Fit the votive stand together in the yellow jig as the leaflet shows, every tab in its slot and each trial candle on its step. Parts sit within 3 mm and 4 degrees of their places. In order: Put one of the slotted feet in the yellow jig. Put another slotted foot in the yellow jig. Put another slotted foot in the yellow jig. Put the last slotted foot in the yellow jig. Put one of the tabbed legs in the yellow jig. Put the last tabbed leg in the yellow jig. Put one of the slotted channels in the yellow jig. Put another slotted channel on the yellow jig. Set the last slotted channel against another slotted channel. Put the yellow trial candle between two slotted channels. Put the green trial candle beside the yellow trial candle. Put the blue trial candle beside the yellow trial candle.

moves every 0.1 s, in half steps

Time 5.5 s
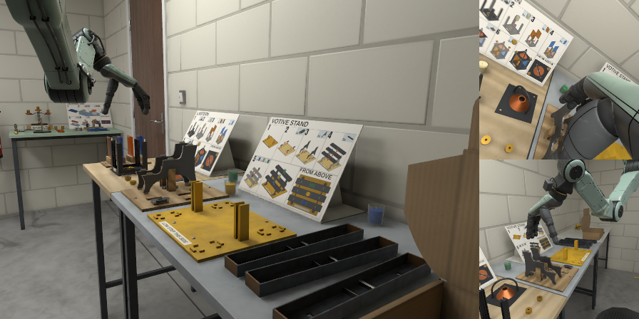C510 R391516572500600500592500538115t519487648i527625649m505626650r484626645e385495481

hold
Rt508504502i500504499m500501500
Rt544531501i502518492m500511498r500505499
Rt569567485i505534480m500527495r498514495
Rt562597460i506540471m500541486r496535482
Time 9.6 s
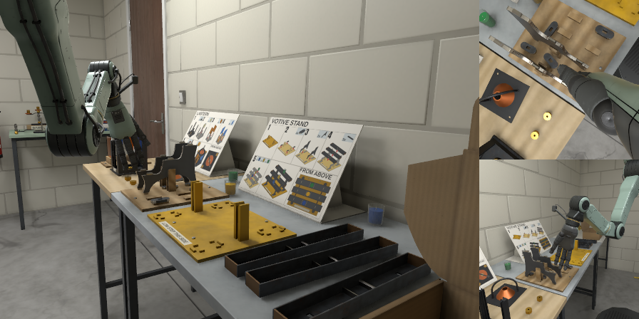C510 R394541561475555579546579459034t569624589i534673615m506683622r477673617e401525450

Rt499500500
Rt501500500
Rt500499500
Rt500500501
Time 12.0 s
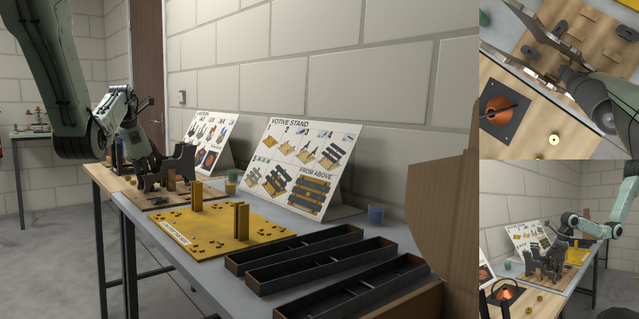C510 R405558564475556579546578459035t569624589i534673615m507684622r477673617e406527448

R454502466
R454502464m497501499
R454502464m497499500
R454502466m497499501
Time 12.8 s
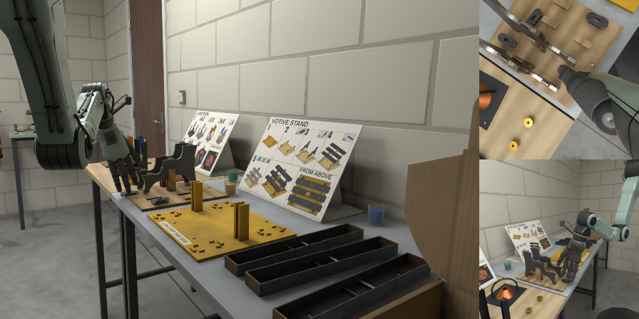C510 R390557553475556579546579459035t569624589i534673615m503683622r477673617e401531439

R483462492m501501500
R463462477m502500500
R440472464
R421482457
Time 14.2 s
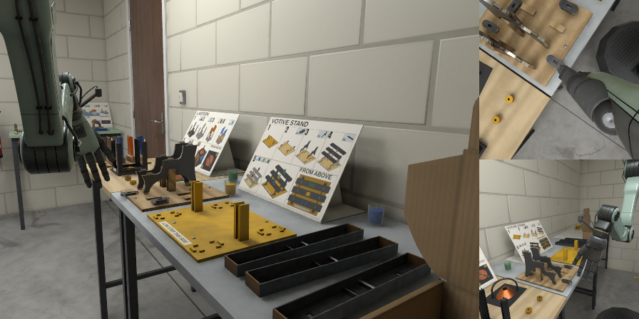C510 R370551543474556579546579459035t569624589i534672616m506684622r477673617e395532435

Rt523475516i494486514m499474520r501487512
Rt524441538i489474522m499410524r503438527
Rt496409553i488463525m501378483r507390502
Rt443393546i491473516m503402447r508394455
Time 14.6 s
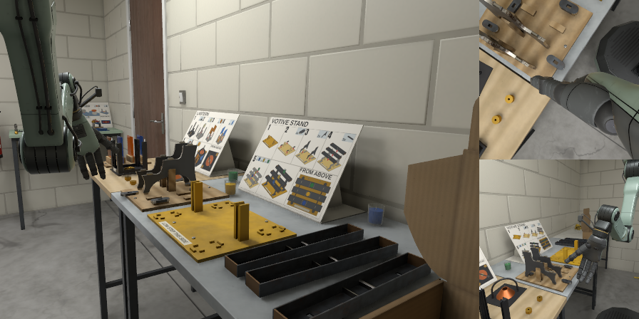C510 R370551543474556579546579459030t592572624i524646639m505595646r480610643e395532435

Rt433422526i496479510m503457445r506439437
Rt447452504
Rt477479496m500499493
Rt490494498
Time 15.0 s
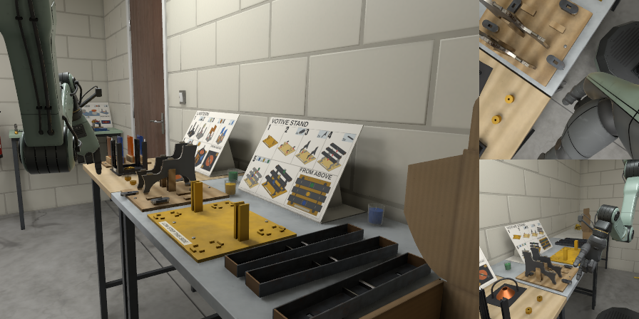C510 R370551542474556579546579459079t524491649i520625648m508553591r486549581e395532435

R507496495498496498500t496504500i500496501m500500499
R520494484495492495500t498510501i500493502
R538500471491484493500t499511500i499491501
R554510457489476491500t499511500i499490501
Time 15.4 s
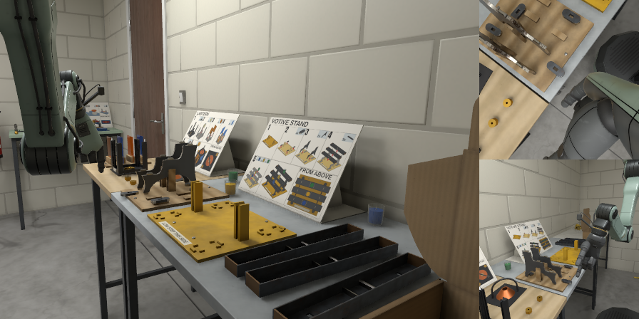C510 R375551539471560575551576460068t520498649i520618650m508553590r486549580e396533433

R563518452488474486500t500510500i500489500
R566520456488472484500t500510499i500490500
R569520467488472482500t500510494i500489498
R573518481488472480500t501511487i500490493
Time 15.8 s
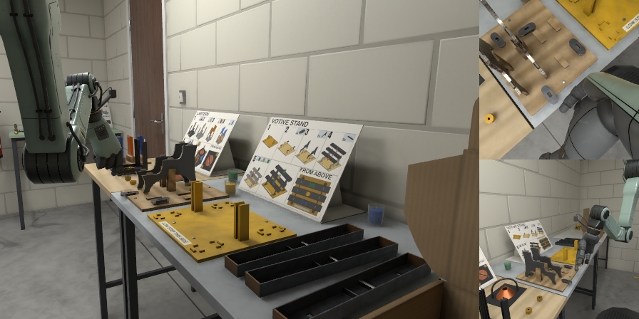C510 R389556529463570561568566466048t520511647i519604650m508553590r486549580e402535426

R575512494490472481500t502510483i501490488
R574510502492474481500i502491484
R572508507492474481500t501506492i502491487
R569506513490472481500t501507497i502491493
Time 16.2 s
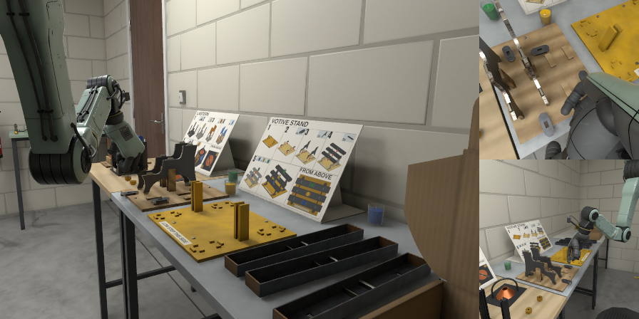C510 R405558528462579548582553479030t522522631i521590633m508553590r486549580e406535426

R566504517490472481500t501509497i500497502m500500498r500500498
R564502521490472481500t500499499i500501499m500500499r500500499
R564500522490472481500t500499500i500499499m500499500
R562500522490474481500t500499500i500500497m500500501r500500501
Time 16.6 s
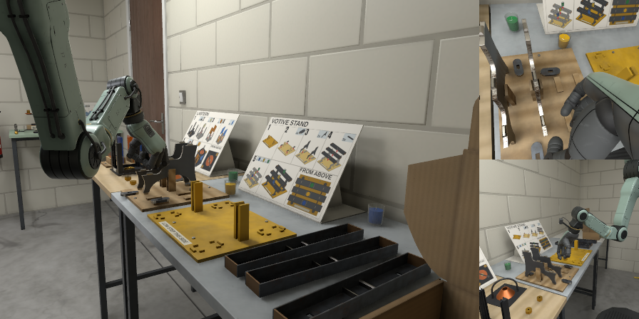C510 R420559531464587533592540495025t522526629i522587631m508552589r486549579e409534432

R560500522490474481500t500502500i500497499
R557502524490474481500t500506499i501493498m500500499r500500499
R559504526490474481500t501512497i502487496m500499496r500500496
R559506526488474480500t500501500i500499500m499500500r501500500
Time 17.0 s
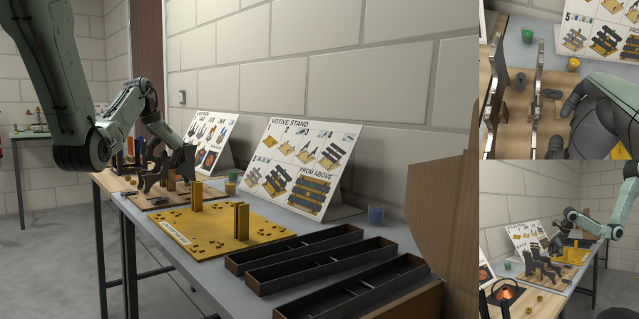C510 R434560536471594518596527512015t522532628i523580629m508552588r486549578e412531438

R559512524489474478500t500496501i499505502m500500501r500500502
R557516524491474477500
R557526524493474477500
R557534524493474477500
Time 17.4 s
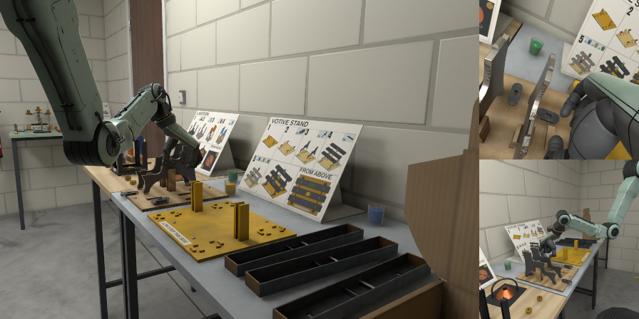C510 R448565541485599505594513530020t522528629i522584631m508552589r486549580e415529443

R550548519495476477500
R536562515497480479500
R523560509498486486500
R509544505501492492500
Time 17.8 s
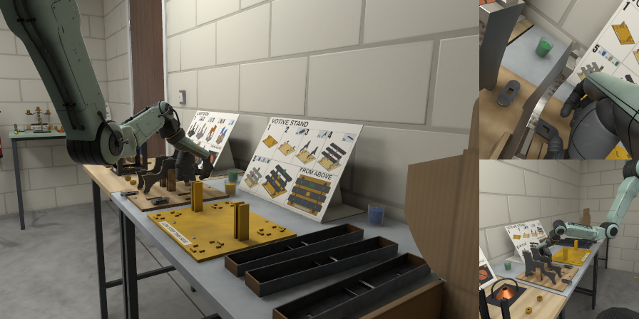C510 R458577544498600499589502545021t522528629i522585631m508552589r486549580e416529443

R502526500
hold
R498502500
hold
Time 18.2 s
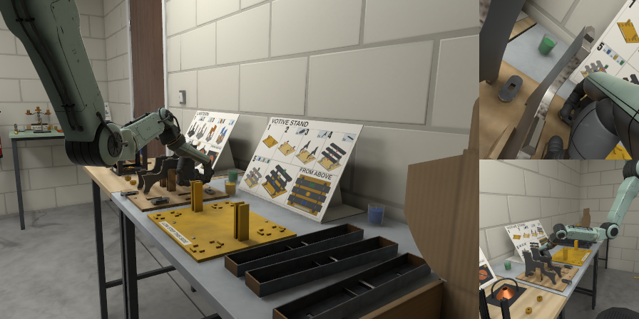C510 R458580544500600499589500546021t522528629i522585631m508552589r486549580e416529442

hold
hold
R505484493500496502500t500498500i500502500
R510466485497494506500t499495500i499505500
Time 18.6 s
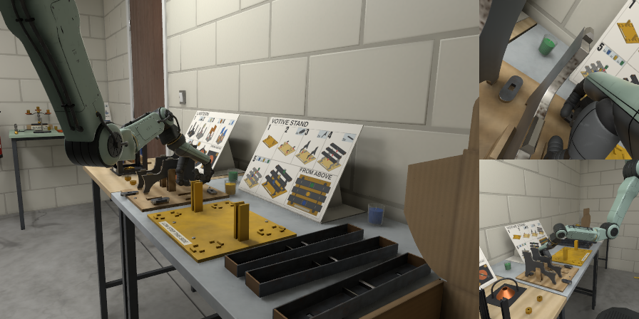C510 R458579543499600499588501547021t522528629i522585631m508552589r486549580e416529442

R516458474495492509500t498491506i498508506
R516460468494490511500t497490512i498508510
R511482475495492507500t497489516i498511516
R506502489t499491514i499509513
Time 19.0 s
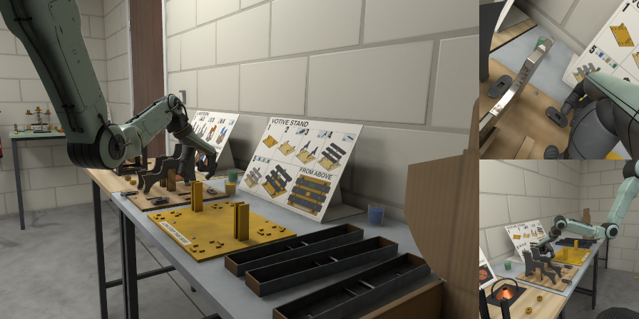C510 R461571538493600496585508552039t519516640i520596642m508552589r486549580e419530439

R500508498t502494508
Rt502497504i500502503
Rt500499501
hold
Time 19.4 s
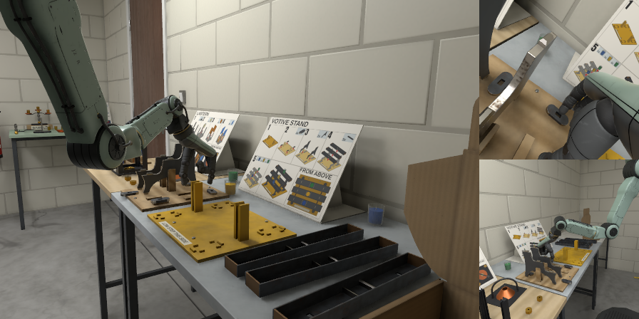C510 R461572537493600495585509552048t521510649i519603650m508552589r486549580e419530439

hold
hold
R504508497
R509518495
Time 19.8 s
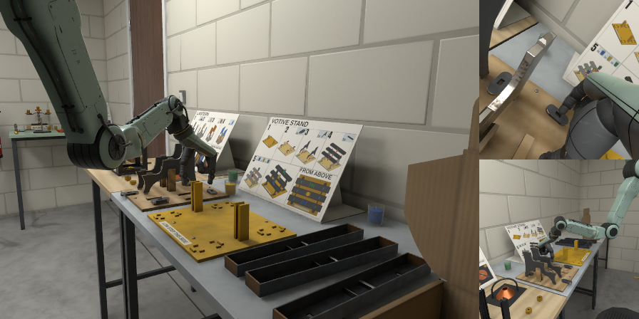C510 R461573537493600495585509552048t520510649i519603650m508552589r486549580e419530439

R509524495
R504524499
R500520500
R498512500
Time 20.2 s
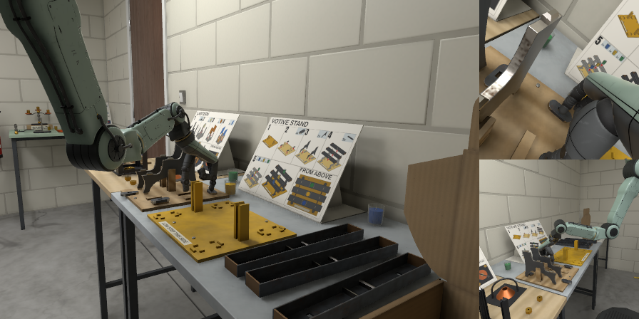C510 R462578537493600495585509552048t520510649i519603650m508552589r486549580e419531438

R485506490
R471504478
R461502471
R460502470500500502500
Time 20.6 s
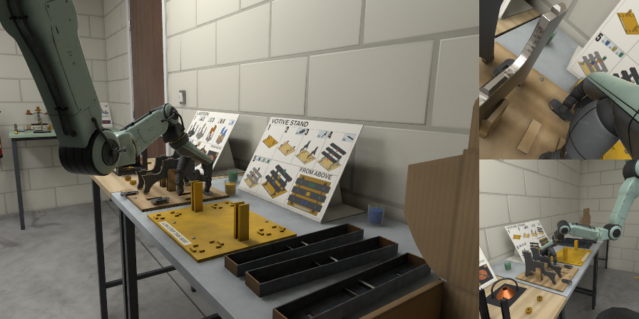C510 R457578533493600496585508552049t520510649i519604650m508552589r486549580e416533433

R471504476i500498500
R482502485
R491494495
R496486499
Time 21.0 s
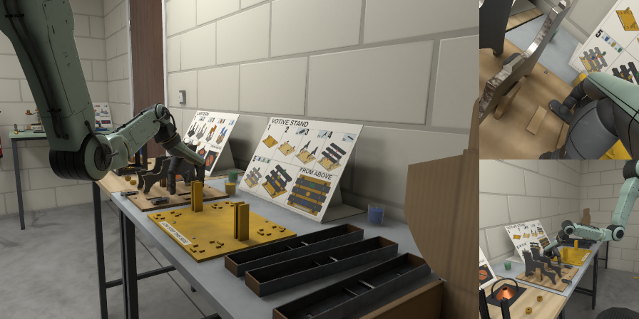C510 R453578529493600496585508552048t520510649i519603650m508552589r486549580e414534430

R500480500
R500480500
R500488500i500501500
hold
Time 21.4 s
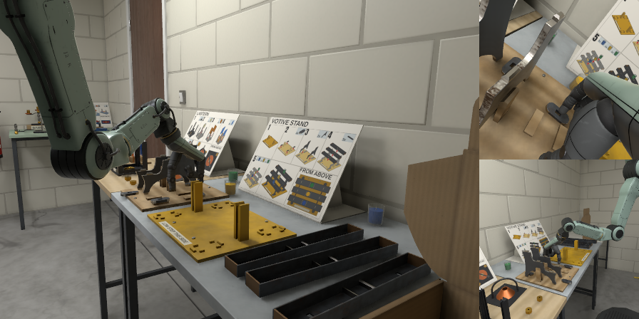C510 R452574529492600496585509552048t520510649i519602650m508552589r486549580e414534431

hold
R508492501500502498500t500501499i500499499
R518490502501504496500t500505494i500495493
R534502504503508492500t501509486i501492488
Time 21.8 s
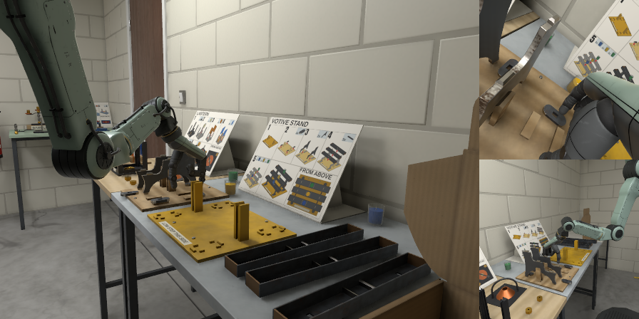C510 R454573530494600496586507551045t520512647i519600648m508552589r486549580e415534431

R547520508505512491500t502511481i502491483
R545526510505512493500t502509486i503491487
R533524508505508495500t501508493i502491493
R518518504503504496500i501496498
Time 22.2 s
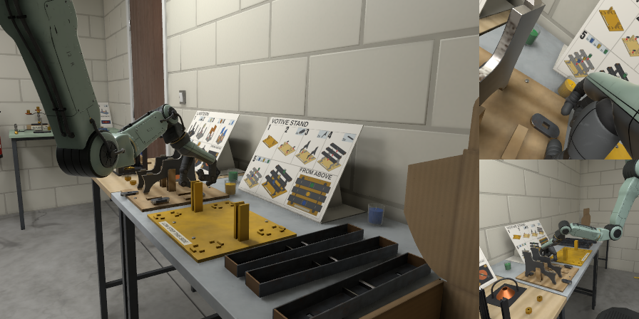C510 R464578532499600500590501544026t522525629i522588631m508552589r486549580e416533433

R504512501t500502499i500497499
R500506500
Ri500499500
Ri500499500
Rt500503499i500496499m500500499r500500498
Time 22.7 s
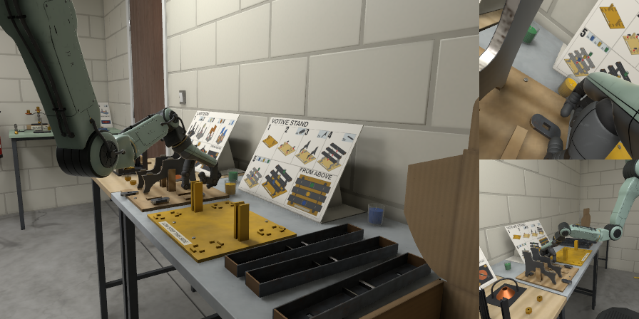C510 R465580532500600500590500543022t522527628i522585630m508552589r486549580e416533433

Rt501500500i500499500m500500501r500500499
Rt500501500i500501500
R498502500r500500501
R495510507
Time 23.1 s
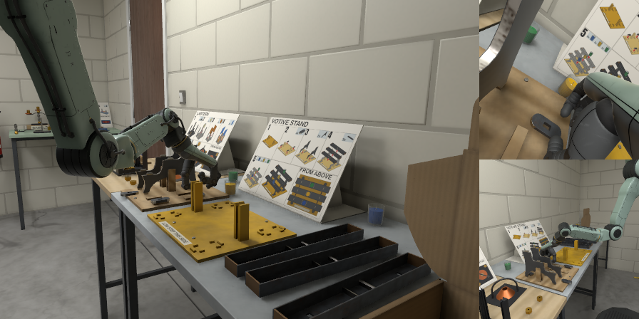C510 R464580532500600500590500543021t522528628i523585630m508552590r486549579e416533432

R494522513
R494528513
R495530507
R498518502
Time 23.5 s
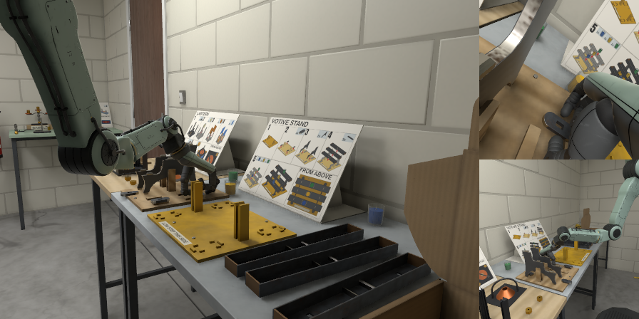C510 R463586535500600500590500543020t522528628i523584629m508552590r486549580e416532434

hold
Ri500500501
hold
Rt500501500i500499501
Rt500505501i500496501
hold
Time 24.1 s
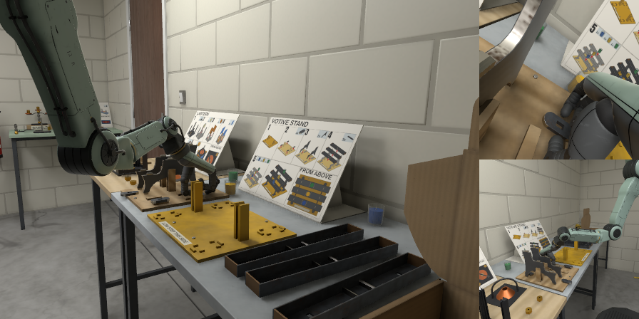C510 R463586535500600500590500543019t522529629i523583630m508552590r486549580e416532434

Rt500504500i500495500
Ri501495500
hold
Rt500501500i500496501
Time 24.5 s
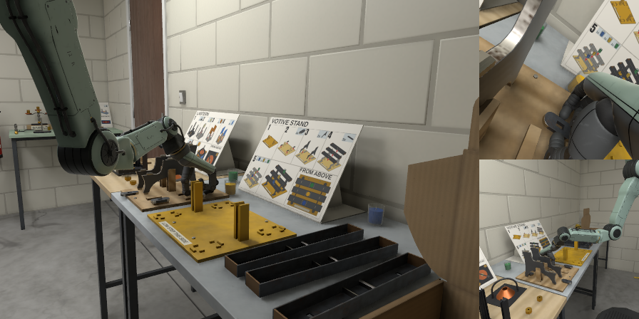C510 R463586535500600500590500543012t522534629i524578630m508552590r486549580e416532434

Rt500502500i500496501
Rt500503500i500496501
Rt500499500i500499500
Rt501503498i501497498m500500498r500500498
Rt501507497i501493497m500499496r500500496
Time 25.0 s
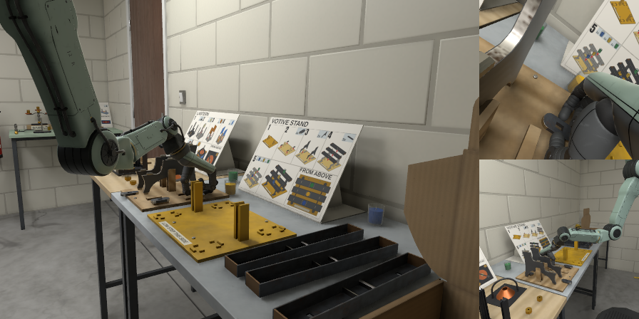C510 R463586535500600500590500543010t522534629i524575630m508552590r486549579e416532434

R500500500t501510496i502491496
R500484500500498498500m500500496r500500496
R503466496500494498500t501510496i502490496m500500496r500500497
R512444485500482500500m500500496r500500497
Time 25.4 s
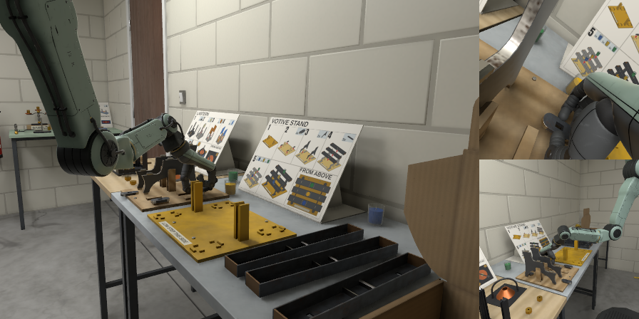C510 R463582534501600500589499545008t523536628i524575630m508552584r486549574e416533433

R524434471500472500500m500500496r500501497
R537446452500468500500m500500496r500501497
R546466440500466502500
R549482436500464502500m500500497r500501497
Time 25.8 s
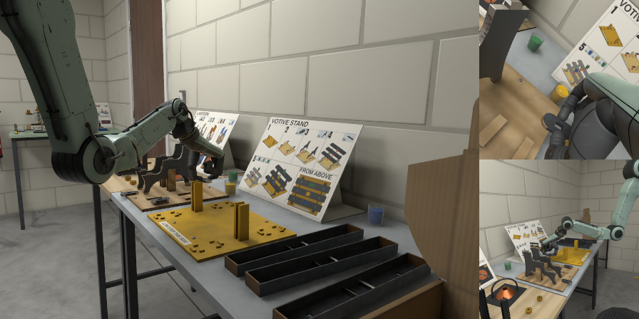C510 R471571524500600500576500565008t523536628i524575630m508552579r486550571e418535424

R549494436500464500500
R547502438500466500500m500501498r500501497
R546502440500466500500
R544500439500466500500
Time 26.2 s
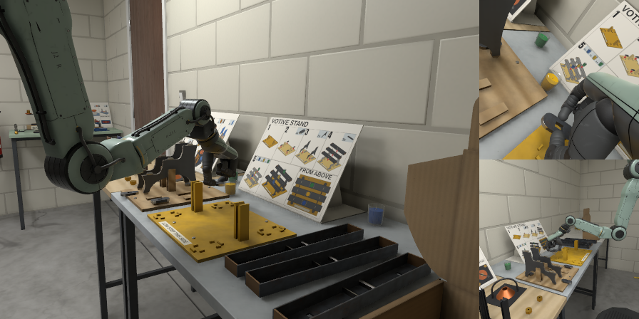C510 R481571510500600500555500583008t523536628i524575630m508552577r486551568e419537416

R544500439500466500500m500502499r500501500
R542500441498464500500
R542500441498464500500
R542498441500466500500
